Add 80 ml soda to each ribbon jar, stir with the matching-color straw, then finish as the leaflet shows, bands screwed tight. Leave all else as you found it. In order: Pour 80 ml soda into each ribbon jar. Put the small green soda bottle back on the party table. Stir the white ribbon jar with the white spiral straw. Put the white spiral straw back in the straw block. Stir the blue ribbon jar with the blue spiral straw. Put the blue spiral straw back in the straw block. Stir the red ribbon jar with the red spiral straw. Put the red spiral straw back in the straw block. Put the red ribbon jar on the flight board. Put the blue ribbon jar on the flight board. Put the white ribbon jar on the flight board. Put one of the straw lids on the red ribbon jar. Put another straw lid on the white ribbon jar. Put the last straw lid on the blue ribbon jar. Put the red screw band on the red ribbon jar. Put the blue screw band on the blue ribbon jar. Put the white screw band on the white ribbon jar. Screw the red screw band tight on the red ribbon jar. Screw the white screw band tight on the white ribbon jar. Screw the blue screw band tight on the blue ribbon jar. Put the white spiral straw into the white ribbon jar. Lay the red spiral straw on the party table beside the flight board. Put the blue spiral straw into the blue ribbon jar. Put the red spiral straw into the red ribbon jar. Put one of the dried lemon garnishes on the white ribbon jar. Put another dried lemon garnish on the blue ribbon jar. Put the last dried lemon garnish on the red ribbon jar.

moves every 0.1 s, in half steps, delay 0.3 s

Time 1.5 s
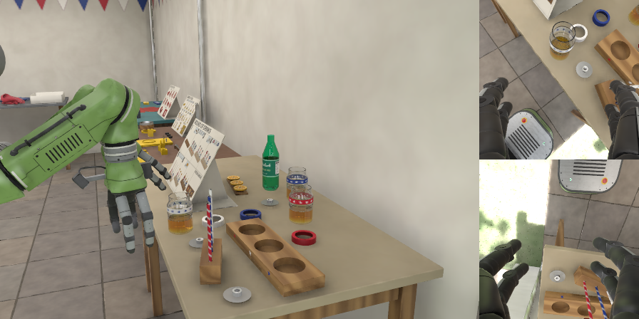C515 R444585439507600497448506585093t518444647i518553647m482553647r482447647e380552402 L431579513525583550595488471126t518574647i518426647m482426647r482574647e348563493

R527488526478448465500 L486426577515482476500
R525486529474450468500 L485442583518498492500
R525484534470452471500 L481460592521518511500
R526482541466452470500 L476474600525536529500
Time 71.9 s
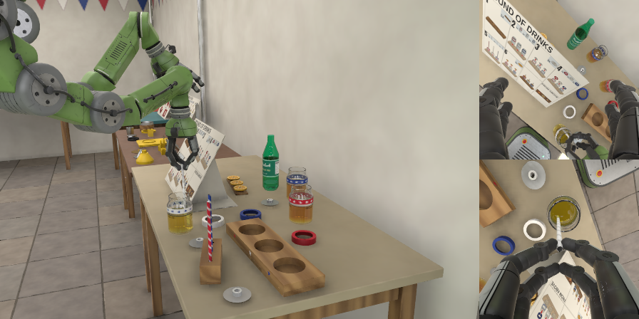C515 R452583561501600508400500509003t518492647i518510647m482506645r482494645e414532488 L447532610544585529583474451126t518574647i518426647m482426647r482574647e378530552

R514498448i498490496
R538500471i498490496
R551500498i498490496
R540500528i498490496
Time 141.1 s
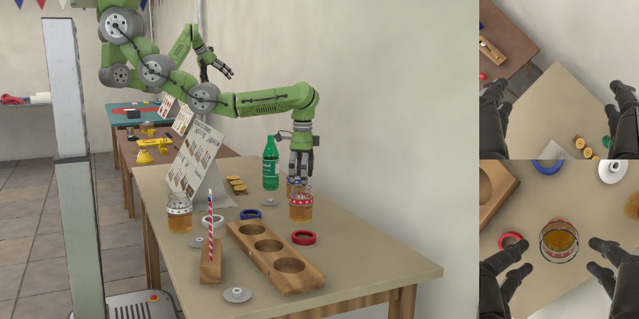C515 R545597569500600500534500594077t518454646i518546647m482546646r482454647e469535580 L470532765544585530583474452126t518574647i518426647m482426647r482574647e400530707

R498538499t500505500i500495500m500495500r500505500
R496530498t500505500i500495500m500495500r500505500
R496518498t500505500i500495500m500495500r500505500
R497508501t500505500i500495500m500495500r500505500
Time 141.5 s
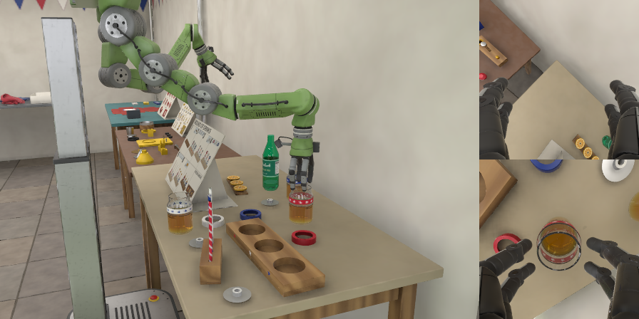C515 R545603568500600500534500594069t518458646i518543647m482542646r482458647e469535580 L470532765544585530583474452126t518574647i518426647m482426647r482574647e401530707

Rt500505500i500495500m500495500r500505500
Rt500505500i500495500m500495500r500505500
Rt500505500i500495500m500495500r500505500
Rt500499500i500495500m500501500r500505500
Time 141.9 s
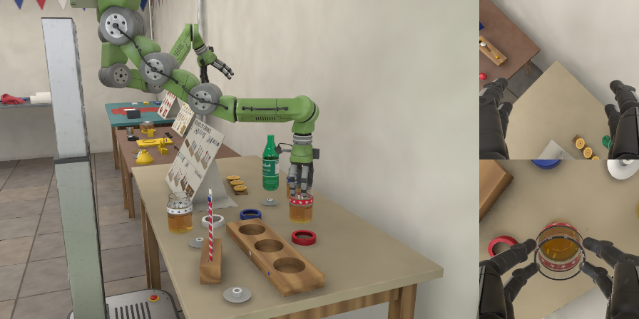C515 R546607568500600500534500594058t518464646i518538647m482537646r482464647e469535580 L470532765544585530583474451126t518574647i518426647m482426647r482574647e400530707

Rt500505499i500493499m500493499r500507499
Rt500515496i500479494m500478495r500521494
Rt500525492i500466488m500465488r500533488
R496494498t500527491i500463486m500463487r500536486
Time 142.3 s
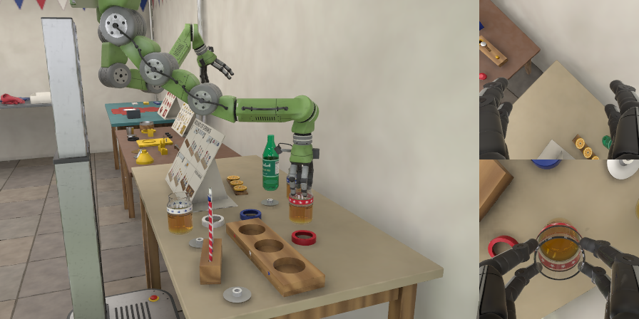C515 R546607568500600500534500594053t518465647i518535647m482536647r482467647e469535580 L470532765544585530583474452126t518574647i518426647m482426647r482574647e401530707

R496474498i500464487
R494454490500496500500t499525492
R482450466500488500500
R467454439500482500500
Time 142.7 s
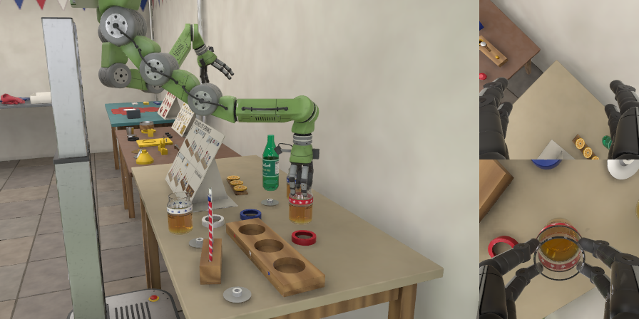C515 R545607568500600500534500594048t519468646i518532646m482532646r482469646e469535580 L470532765544585530583474451126t518574647i518426647m482426647r482574647e401530707

R446464431500490500500
R432472436500504500500
R417478447499520502500
R411476455499530502500
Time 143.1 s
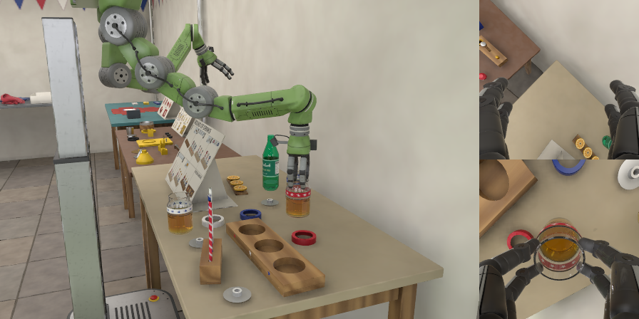C515 R541597559500600500526500597048t519468646i518532646m482532646r482469646e466537577 L470532765544585530583474451126t518574647i518426647m482426647r482574647e400530707

R409478458499532502500
R411482455501532503500
R416490449501526503500
R427500445499520502500
